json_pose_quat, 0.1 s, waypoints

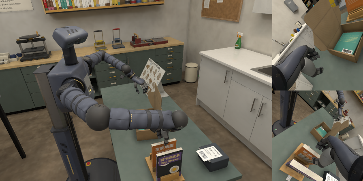R 506 -381 1026, 1 0 -100, -26 97 0, 37, tips 15 22 124, 21 73 125, 4 76 125, -12 73 122, -27 75 109. L 471 217 978, 14 -10 -98, -81 56 -18, 36, tips 15 -22 124, 21 -72 125, 4 -72 125, -13 -73 122, -27 -75 109. Base. Camera 348 -1027 1664, 6 88 -47, 99 -10 -6
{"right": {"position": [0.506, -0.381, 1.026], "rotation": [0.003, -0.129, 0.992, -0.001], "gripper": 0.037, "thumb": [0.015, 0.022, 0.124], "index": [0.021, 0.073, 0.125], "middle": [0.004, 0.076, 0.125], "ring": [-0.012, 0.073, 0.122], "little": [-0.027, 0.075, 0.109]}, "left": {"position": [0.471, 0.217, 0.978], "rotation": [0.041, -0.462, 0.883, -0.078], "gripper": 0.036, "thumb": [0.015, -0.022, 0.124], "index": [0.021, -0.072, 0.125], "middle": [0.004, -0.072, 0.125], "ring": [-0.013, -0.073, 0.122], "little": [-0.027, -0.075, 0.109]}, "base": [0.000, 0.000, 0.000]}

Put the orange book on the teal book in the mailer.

{"right": {"position": [0.506, -0.381, 0.995], "rotation": [0.001, -0.122, 0.992, 0.002], "gripper": 0.034, "thumb": [0.015, 0.025, 0.123], "index": [0.021, 0.071, 0.125], "middle": [0.004, 0.072, 0.125], "ring": [-0.012, 0.072, 0.122], "little": [-0.027, 0.072, 0.109]}, "left": {"thumb": [0.015, -0.021, 0.124], "ring": [-0.012, -0.073, 0.122], "little": [-0.028, -0.075, 0.109]}, "base": [0.000, 0.000, 0.001]}
